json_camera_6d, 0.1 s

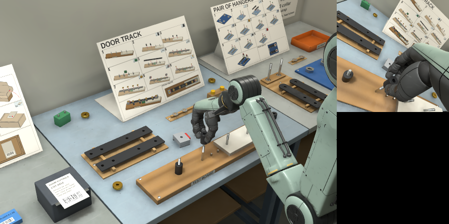R 112 72 1365, -4 82 57, -52 -51 69, 13, tips 19 39 148, 31 70 150, 7 73 149, -14 52 67. Base. Camera 1812, 4 -82 -57
{"arm": {"position": [0.112, 0.072, 1.365], "rotation": [-0.855, 0.272, -0.442, -0.518, -0.507, 0.689], "gripper": 0.013, "thumb": [0.019, 0.039, 0.148], "index": [0.031, 0.070, 0.150], "middle": [0.007, 0.073, 0.149], "ring": [-0.014, 0.052, 0.067]}, "base": [0.000, 0.000, 0.000]}

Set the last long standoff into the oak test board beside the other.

{"arm": {"position": [0.112, 0.079, 1.369], "rotation": [-0.855, 0.272, -0.442, -0.518, -0.507, 0.689], "gripper": 0.000, "thumb": [0.021, 0.058, 0.143], "index": [0.029, 0.062, 0.147], "middle": [0.007, 0.064, 0.146], "ring": [-0.014, 0.052, 0.067]}, "base": [0.000, 0.000, 0.000]}
